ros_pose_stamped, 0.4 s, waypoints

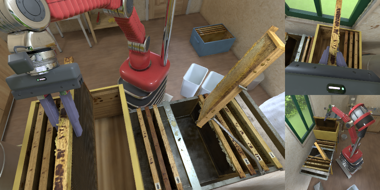R 687 236 829, 38 38 -85, 71 -70 1, 25. Camera 689 464 1191, -45 -30 -84, -53 85 -2
pose: {position: {x: 0.6870, y: 0.2358, z: 0.8292}, orientation: {x: -0.886, y: -0.372, z: -0.258, w: 0.104}}
gripper: {position: 0.0250}

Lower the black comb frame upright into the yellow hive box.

pose: {position: {x: 0.6849, y: 0.2341, z: 0.6780}, orientation: {x: -0.887, y: -0.370, z: -0.256, w: 0.103}}
gripper: {position: 0.0000}
